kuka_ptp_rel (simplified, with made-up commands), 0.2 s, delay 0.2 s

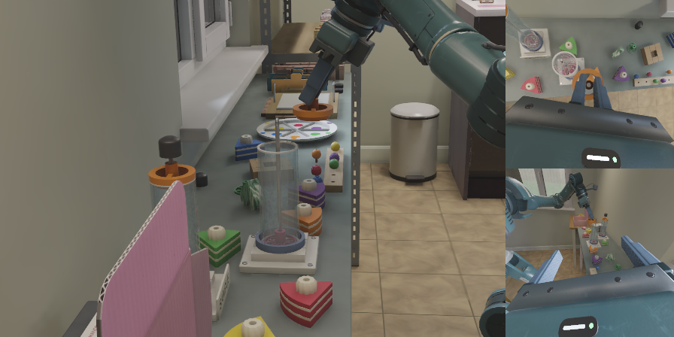R joints 43 32 -9 92 -59 87 -68, 468 -146 305, -7 99 -7, 95 9 30, 110. L joints 66 73 -40 122 -103 95 41, 447 337 251, 50 0 -87, -1 -100 0, 15. Torso joints 328. Camera 115 1322 483, 38 -87 -32, -92 -39 -4

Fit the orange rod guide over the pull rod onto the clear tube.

R: PTP_REL {A1 -0.05, A2 0.04, A3 0.07, A4 0.01, A5 0.06, A6 0.03, A7 -0.03}
L: PTP_REL {A1 -1.29, A2 2.70, A3 0.44, A4 -3.23, A5 2.48, A6 -2.38, A7 -7.35}
L: GRIP(8.9)
